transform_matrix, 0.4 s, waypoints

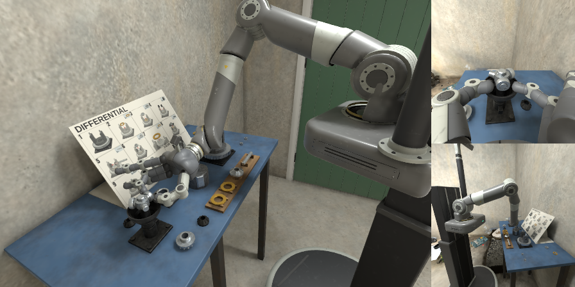R 345 544 120, -28 94 -19, 96 28 2, 35, tips 0 -30 157, 30 124 158, 0 28 160, -30 123 159. Base. Camera -151 677 520, 71 -52 -47, -62 -78 -7
matrix: -0.074 0.958 -0.275 0.345 0.176 0.284 0.942 0.544 0.982 0.021 -0.190 0.120; gripper: 0.035; thumb: 0.000 -0.030 0.157; index: 0.030 0.124 0.158; middle: 0.000 0.028 0.160; ring: -0.030 0.123 0.159
base: 0.000 0.000 0.000

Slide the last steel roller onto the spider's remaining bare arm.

matrix: -0.074 0.958 -0.276 0.347 0.176 0.285 0.942 0.539 0.982 0.022 -0.190 0.139; thumb: 0.000 -0.031 0.158; index: 0.030 0.125 0.156; ring: -0.030 0.125 0.157
